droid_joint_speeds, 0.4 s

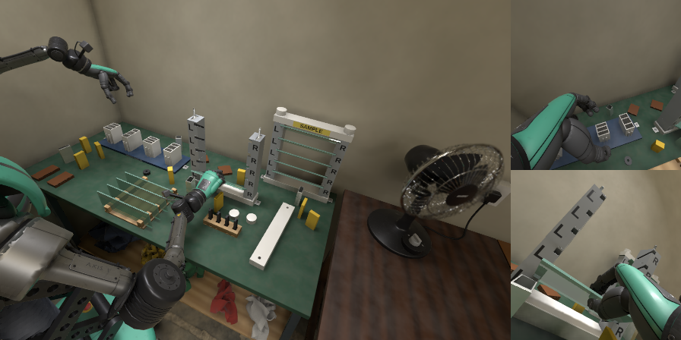R joints 44 41 -71 90 -63 -41 119, 628 -119 89, 79 16 -58, 57 11 81, 0, tips 15 37 124, 24 51 125, 6 53 125, -11 43 56, -22 42 51. L joints 48 79 -26 117 73 -66 63, 518 300 318, 15 -42 -89, -94 -34 0, 65, tips 15 -6 124, 24 -86 125, 6 -87 125, -10 -41 66, -22 -39 59. Torso joints 254. Base. Camera 121 -642 721, 65 45 -62, 63 -77 10

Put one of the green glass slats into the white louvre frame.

[0.04, -0.06, 0.00, -0.09, 0.10, 0.07, -0.07, 1.00, 0.000, 0.000, 0.000, 0.000, 0.000, 0.000, 0.000, 0.000, 0.000, 0.000, 0.000, 0.000, 0.000, 0.000, 0.000, 0.00, 0.00, 0.00, 0.00, 0.00, 0.00, 0.00, 0.32, 0.000, 0.000, 0.000, 0.000, 0.000, 0.000, 0.000, 0.000, 0.000, 0.000, 0.000, 0.000, 0.000, 0.000, 0.000, 0.000, 0.000, 0.000, 0.000]
